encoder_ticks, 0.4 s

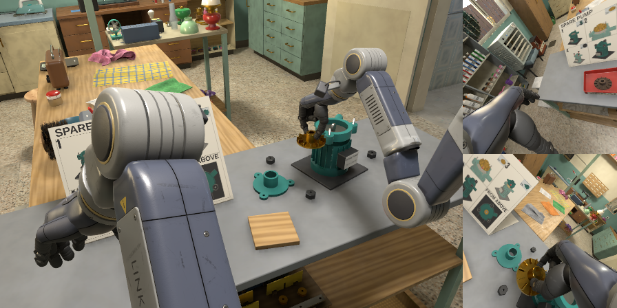R joints 5 24 31 110 -4 -94 -15, 455 -398 199, 0 0 -100, 91 -41 0, 11, tips 16 29 124, 15 65 125, 7 44 63, -10 42 56, -22 42 51. L joints 50 66 -56 107 47 -99 35, 513 240 329, 0 0 -100, -100 -3 0, 96, tips 15 12 123, 21 -106 124, 4 -106 125, -13 -107 122, -28 -104 102. Torso joints 662. Base. Camera 224 432 667, 42 -73 -53, -88 -47 -4
2106,2321,2400,3295,2006,982,1875,11,16,29,124,15,65,125,7,44,63,-10,42,56,-22,42,51,2615,2795,1415,3267,2577,922,2443,96,15,12,123,21,-106,124,4,-106,125,-13,-107,122,-28,-104,102,662,0,0,2048

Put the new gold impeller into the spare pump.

2297,2471,2420,3176,2074,904,1636,0,17,49,117,18,45,118,7,44,63,-11,43,55,-21,42,51,2615,2795,1415,3268,2577,921,2443,96,15,12,123,21,-106,124,4,-106,125,-13,-107,122,-28,-104,102,662,0,0,2048
